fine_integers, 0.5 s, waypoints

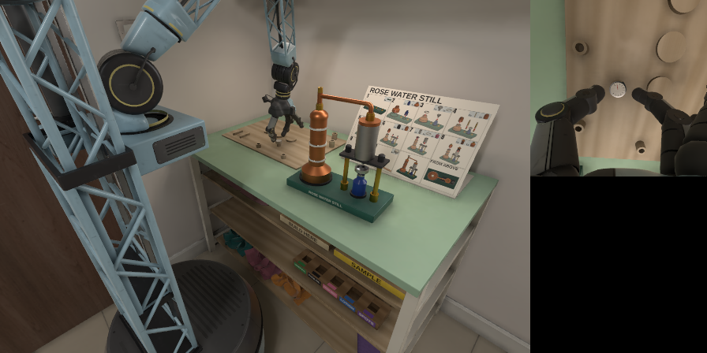R 646 45 815, 3 17 -98, 100 0 3, 41, tips 0 -33 176, 30 124 157, 0 31 178, -30 124 157. Base. Camera -203 -708 1285, 60 61 -52, 69 -73 -5
64573,4491,81451,-21420,-21451,-2217,4131,0,-3347,17609,3034,12436,15692,0,3115,17834,-3034,12432,15702,0,0,0

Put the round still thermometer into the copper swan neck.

64493,4462,79009,-21378,-21371,-2276,4126,0,-3323,17599,3034,12387,15738,0,3124,17828,-3034,12376,15765,4,-10,-1
